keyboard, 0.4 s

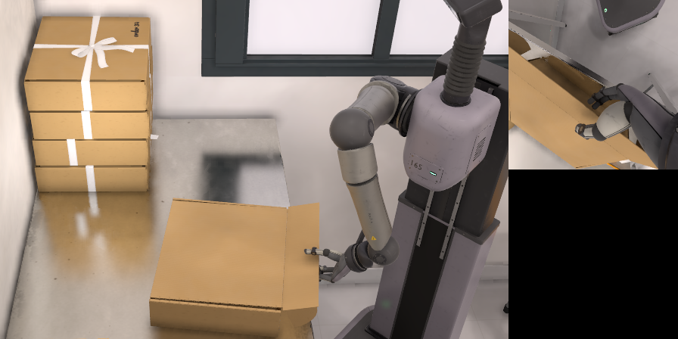R 197 1305 1265, -94 10 34, 10 99 -1, 40, tips 12 13 104, 20 66 105, 5 66 105, -8 34 56. Camera 1409, 3 63 77, 100 -5 0

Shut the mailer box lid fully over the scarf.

> d6 f24 l1
